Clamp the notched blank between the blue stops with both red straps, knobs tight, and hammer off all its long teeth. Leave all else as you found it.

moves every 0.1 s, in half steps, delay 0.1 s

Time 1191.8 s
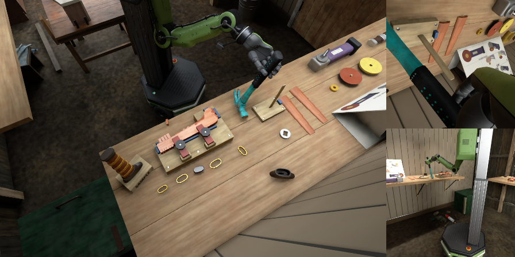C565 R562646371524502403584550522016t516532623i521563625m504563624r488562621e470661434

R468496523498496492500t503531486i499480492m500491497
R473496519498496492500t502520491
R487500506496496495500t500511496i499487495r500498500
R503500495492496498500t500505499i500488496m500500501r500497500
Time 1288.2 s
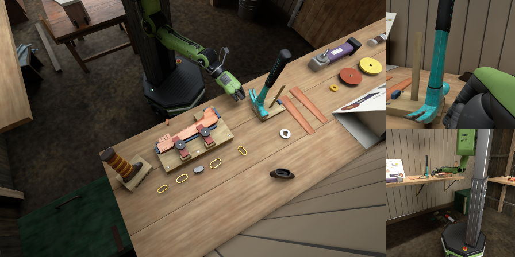C565 R553694380560579487531462413000t521544580i517548625m506544574r490540566e458661452

R528506504507500498500
R528506506507500498500
R521504505504500499500
R513502507504500499500
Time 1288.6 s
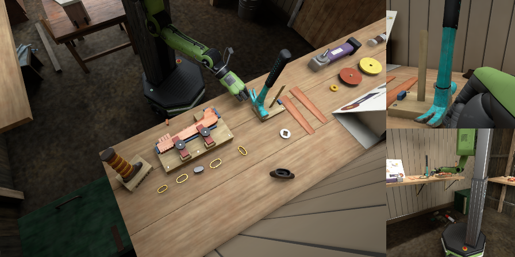C565 R559695381560579490530466411000t521544580i517548625m506544574r490540566e464660452

R511500506
R513498507i500499500
R513498507503500499500
R511500506
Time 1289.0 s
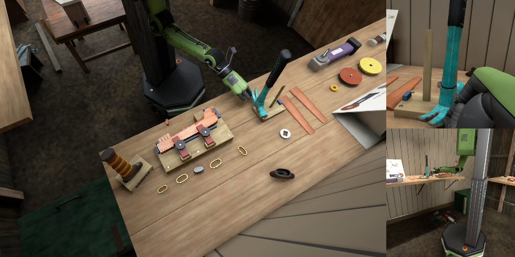C565 R561696382561579492530467411000t521544580i517548624m506544574r490540566e466660453

R511500504
R511500504503500499500
R513500505
R511500504i500502501
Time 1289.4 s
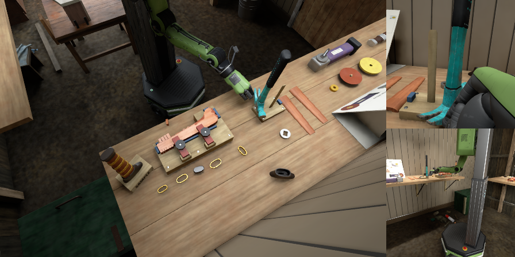C565 R563696383561579493530469410000t521544580i517546624m506544574r490540566e468660453

R508500503
R504500501500500500500
hold
Ri499501500
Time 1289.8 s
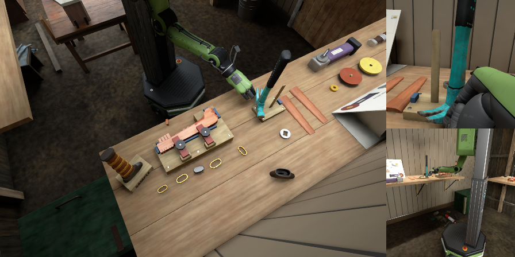C565 R565696384562579494530469410000t521544580i517548625m506544574r490540566e469659453

hold
hold
R498500499i500499500
R499500497i500498500
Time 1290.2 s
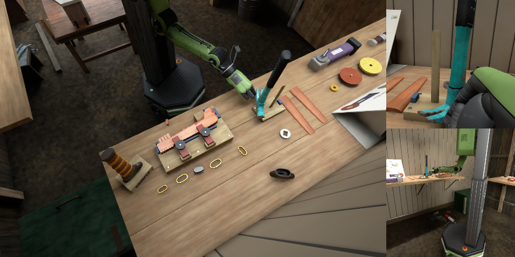C565 R565696384562579494530469410000t521544580i517549625m506544574r490540566e469659453

Ri500499500
hold
hold
hold
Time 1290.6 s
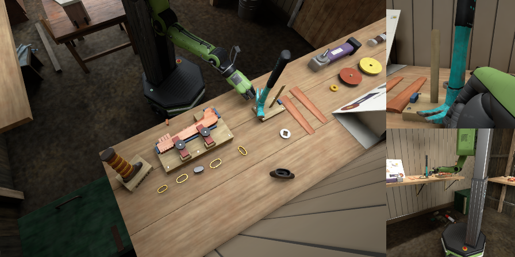C565 R565696383561579493530469410000t521544580i517548625m506544574r490540566e469659453

R473492510494498498500
R452484517487496500500
R459472515476488508500
R485460507465482520500
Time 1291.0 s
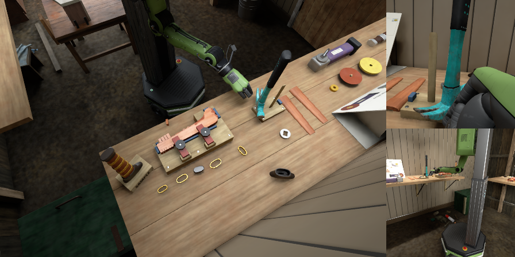C565 R560694385562578491531465412000t521544580i517548625m506544574r490540566e463661455

R503456503460478528500
R508458503460478530500
R508454503460478530500
R506452502460478530500
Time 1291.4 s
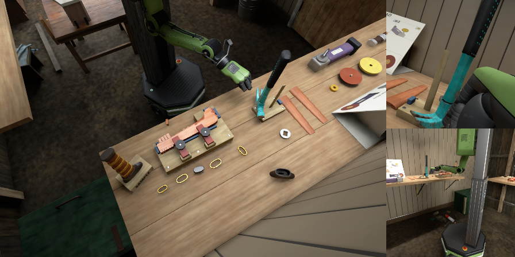C565 R558686385550584477550451429000t521544580i517548625m506544574r490540566e461662455

R508452503461480531500
R509456503461480533500
R509456503459478532500
R509456503459478532500
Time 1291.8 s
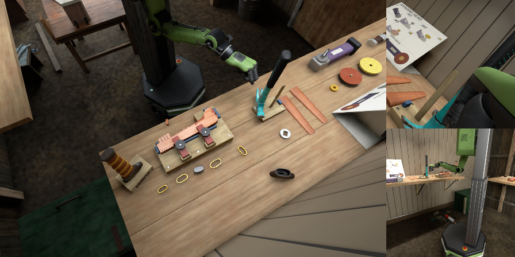C565 R559676385535584459571448453000t521544580i517548625m506544574r490540566e464661455

R509458503461478533500
R509458503461478533500
R509458503461478533500
R509458503461478533500
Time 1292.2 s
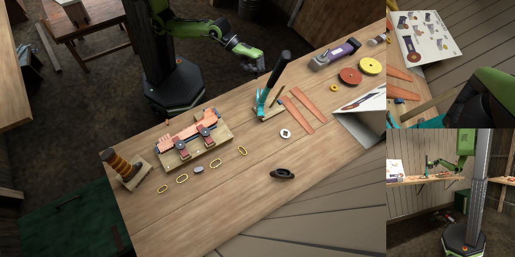C565 R560667385524576440588456480000t521544580i517548625m506544574r490540566e468660455

R510456501460478530500
R509456499460478530500
R508458496459480532500
R508458494459480532500
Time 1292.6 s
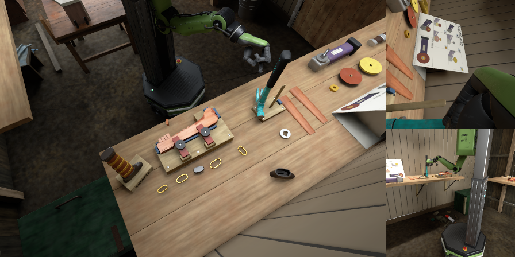C565 R562656384519559421597479507000t521544580i517548625m506544574r490540566e474659455

R508458494461480533500
R506458494461480533500
R506456494461480533500
R507460492461480531500
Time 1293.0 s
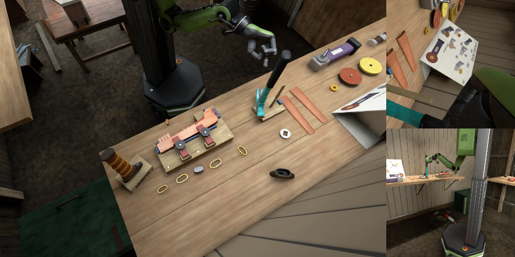C565 R564646382519539410597507524000t521544580i517548625m506544574r490540566e479656454

R506464494467484527500
R506474496476488521500
R503484497485492512500
hold
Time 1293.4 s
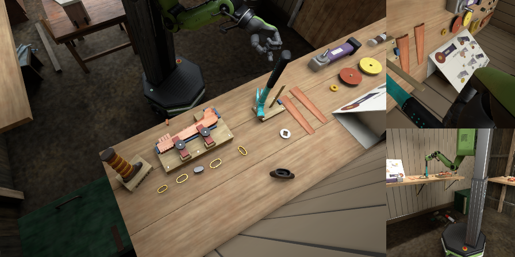C565 R565639381524524406591528530000t521544580i517548625m506544574r490540566e481655453

hold
hold
Rt500500507i499509502m500500504
Rt498493528i499525504m499504521r500498513
Rt495469542i500544502m498526542r498511539
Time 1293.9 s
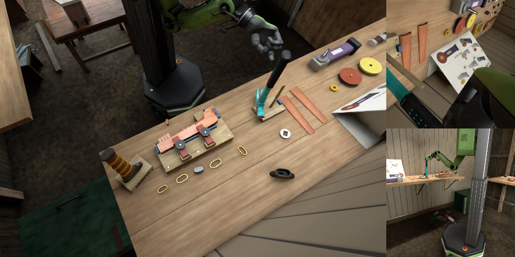C565 R565639381524522405590530530000t521544585i517551626m506543578r490540567e481655452

Rt495451534i502544500m498552544r497547553
Rt496453514i503531497m499551526r496564538
Rt499475500i503515497m500532507r500546515
Rt499489497i503511497m500516499r501520500
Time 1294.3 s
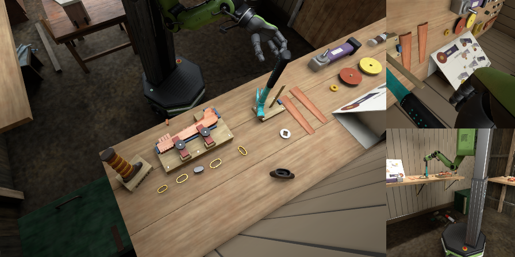C565 R565639381524522406590530530086t515494625i519597627m504595626r487591624e481655452

Rm500509500r501511498
Rt500497499r500508498
Rm500502500
hold
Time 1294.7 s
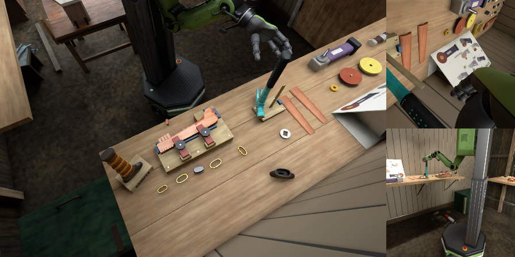C565 R565639381524522406590530530096t515488623i521604625m504606626r488606622e481655452

hold
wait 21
R505502479502504501500
R510506453502506501500
R514508437502508501500
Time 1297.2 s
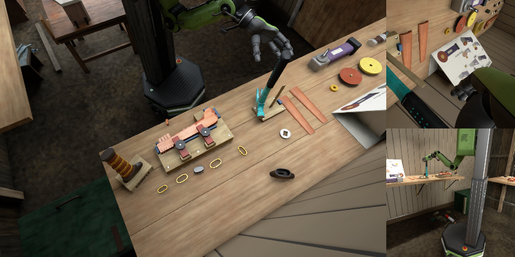C565 R566639376522523405591530528096t515488623i521604625m504606625r488607621e482653449

R517510434502508501500
R514508441502508501500
R511506451502506501500
R508506460500506500500
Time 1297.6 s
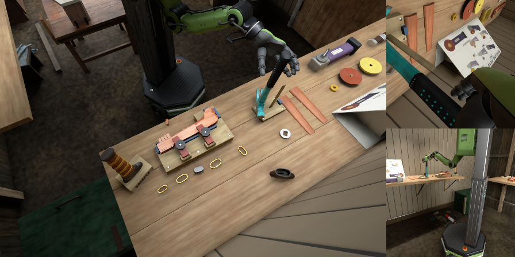C565 R569641364517524404592530524096t515488623i521604625m504606625r488607621e486647442

R506504466500504500500
R504506470500504500500
R503502473
R501502485500502500500
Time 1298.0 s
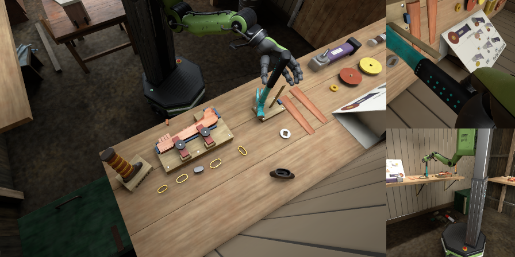C565 R569642357514524404593530521096t515488623i521604625m504606625r488607621e487644439

R501500496
hold
hold
R500500500
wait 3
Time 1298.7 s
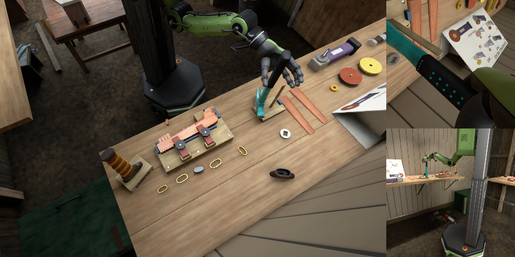C565 R570642356514524404593530521096t515488623i521604625m504606625r488607621e487643438

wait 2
R499500496499500497500
R500502494
R499502491499502497500
R501500492
hold
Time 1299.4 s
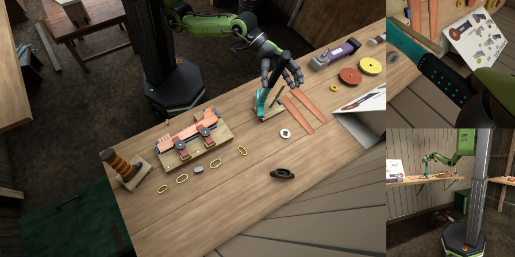C565 R569643355514523404594529520096t515488623i521604625m504606625r488607621e487643438

Ri500502499
R500500500
hold
hold
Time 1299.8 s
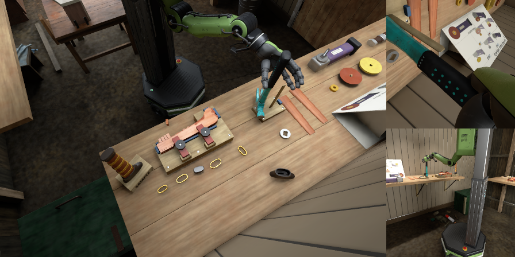C565 R569643354513523404594529520096t515488623i521602625m504606625r488607621e487643438

hold
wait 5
Rt508502501i500506498m500501500
Rt537527501i502517493m500511498r499505499
Rt557558487i504531482m500524495r498517493
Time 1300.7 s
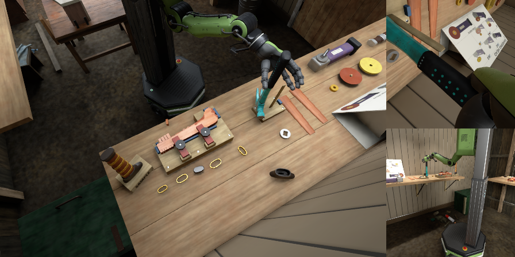C565 R569643354513523404594529520096t521489624i521605624m504607625r488607621e487643438

Rt548583466i505533475m500537484r497526487
Rt508586453m501532480r496528481
Rt482561464m501515489r497516488
Rt487529480m500508492r498508493
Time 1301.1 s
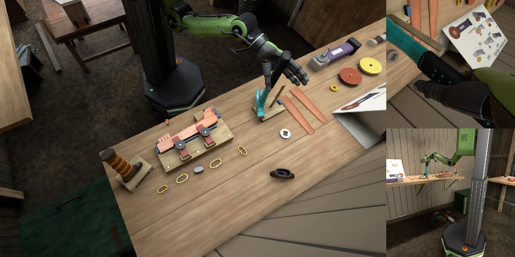C565 R569643354513523403594529520055t580573592i526639602m504647608r484637605e487643437

Rt488522487i501490508m500501499
Rt479516499i498445521m500472517r501486510
Rt470505511i497408496m500415514r504438520
Rt460494515i498416454m501396472r507403489
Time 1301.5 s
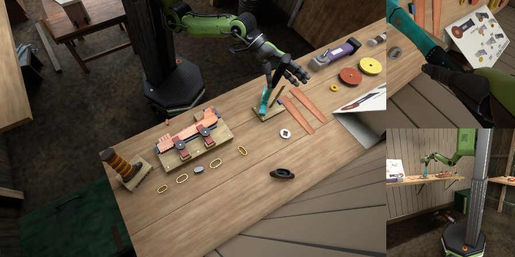C565 R569643354513522403593531520025t579578588i523605621m504631619r483631610e487643437

Rt460488511i497460446m501429442r506419447
Rt474493504i499492470m501475452r504462441
Rt490496500i500500485m500497482
Rt497498499i500502488m500500491r500501486
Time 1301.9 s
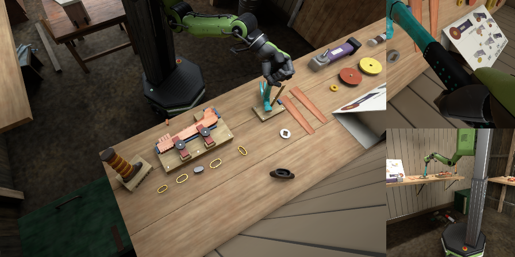C565 R570643355513524404594529520000t537566603i520540575m505539574r490536571e487643438

R498498495t497500499i500502488m500501492r500502487
Rt497499499i500503487m501501491r500503487
Ri501504487m501501490r500503486
Rt497500498i501505486m501502490r501504485
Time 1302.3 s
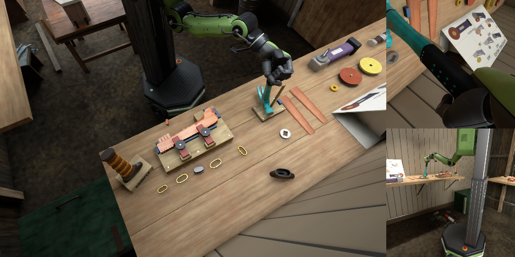C565 R570643355513524404594528520000t535564602i520539573m505538572r489536569e487643438

R498498499t497501498i501506485m501502489r501504485
Rm501502488r501505484
Ri501506485m501503487r501506483
Ri502506484m501504487
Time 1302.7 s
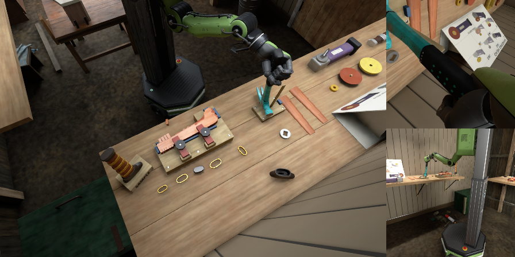C565 R570643354513523404594528520000t534563601i520538573m505538571r490535568e487643438

Rt499502500m501504486r501507482
Ri502506484m501505486
R488488498t499503500r502507481
R467472497497504501500t499503500m501505485
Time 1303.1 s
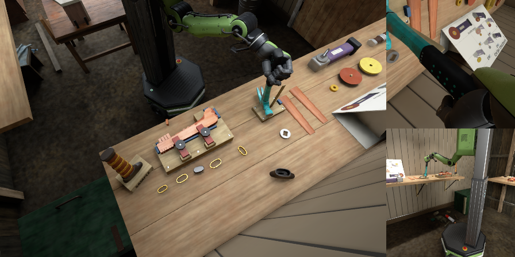C565 R569643355513524404594529520000t534563602i520538572m505538571r490535568e487643438

R441460486503512503500t499504499i501505483
R420464474517522506500r502507480
R409474463529532508500t499505498
R406482460535538510500t499506497m501504484r502507479
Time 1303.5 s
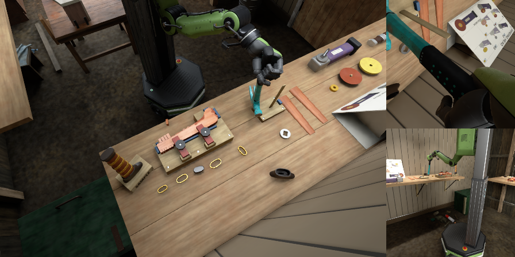C565 R555637350502529404594531511000t535563603i520538572m505538571r490535568e482643434

R407486458536540511500i502505482
R407486456536542513500t499507496r502507480
R406484460536544511500m501504483
R405486464536544511500t499507495
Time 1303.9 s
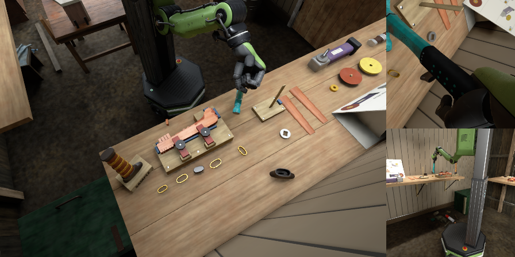C565 R531635340469552420591540490000t536563603i520538572m505537570r490534567e478632421

R405488468535544510500i501505481
R404486470533544509500t498508495
R403486474531542509500r502508480
R402484476531542509500
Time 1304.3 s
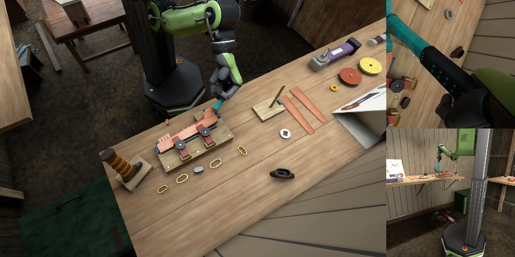C565 R508634334443562446582550472000t536564602i520537572m505537570r490534567e474622412

R402484478530540506500m501505482
R401484480528540504500t498508495i501505480r502508479
R398484483527540503500r502508480
R397484487527540501500m502505482
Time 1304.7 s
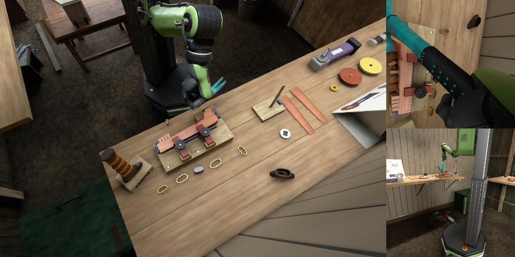C565 R488633331430566473571559461000t536564602i520537572m505537570r491534567e470614407

R410486491523534500500
R427490495520526498500i502505480
R456492499514516496500t498508494
R483492500510508497500r501508480
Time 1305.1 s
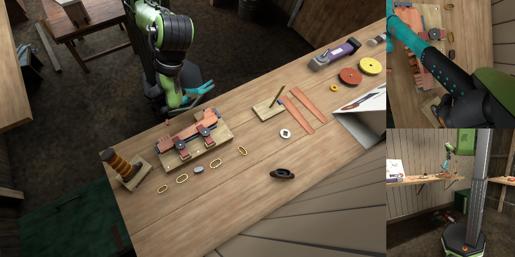C565 R469632330426567498560566454000t536565602i520537572m506536570r491534567e464605403

hold
R506494500506500496500t498508495
R504494499506500494500
hold
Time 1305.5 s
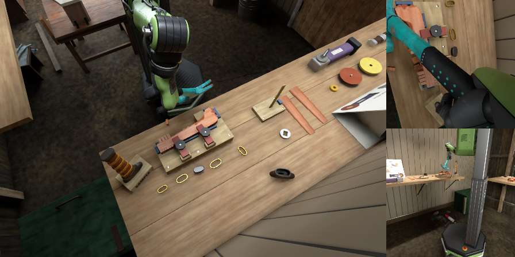C565 R468631331426567501560566455000t536565601i520537572m506536570r491534567e463603402

R503494499505500493500m501505481
hold
R504492499505500493500
hold
